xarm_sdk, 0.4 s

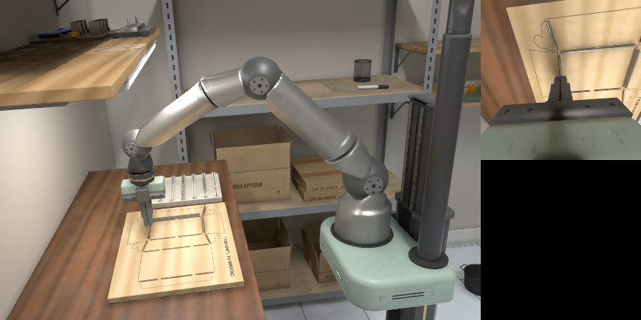R 617 -91 948, 0 1 -100, -100 -2 0, 1. Base. Camera 456 963 1515, -9 -93 -36, -99 12 -5
arm.set_servo_cartesian([617.4, -90.5, 948.2, -179.9, 0.4, -88.9])
arm.set_gripper_position(9)
base.move(0.0, 0.0, 0.0)

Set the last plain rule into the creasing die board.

arm.set_servo_cartesian([617.3, -90.4, 946.8, -179.7, 0.0, -88.9])
arm.set_gripper_position(0)
